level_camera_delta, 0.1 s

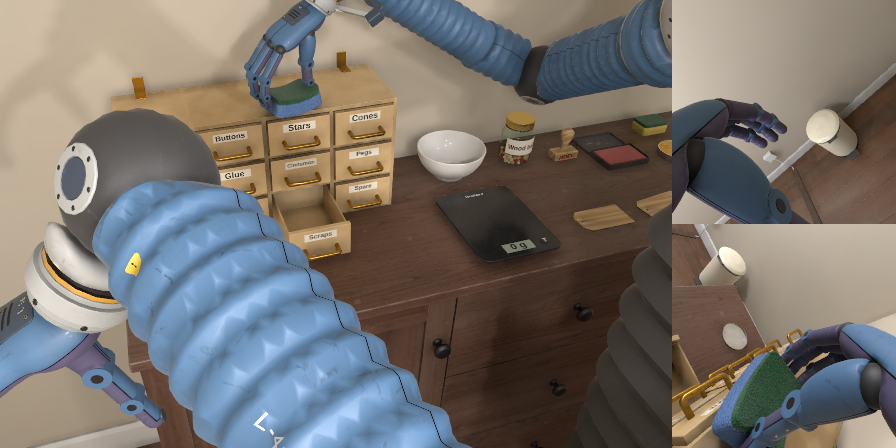R -82 476 1016, -12 99 9, -79 -4 -61, 85, tips 15 -10 141, 23 91 142, 6 90 142, -10 85 138. L -207 404 273, 0 100 0, 95 0 30, 116, tips 15 27 139, 23 -111 142, 6 -111 142, -10 -112 137. Camera 753, 0 60 80, 100 0 0

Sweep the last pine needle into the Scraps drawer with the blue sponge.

R497480512500510501485t500503501i500498500m500499500r500499500 L500500500500500500500
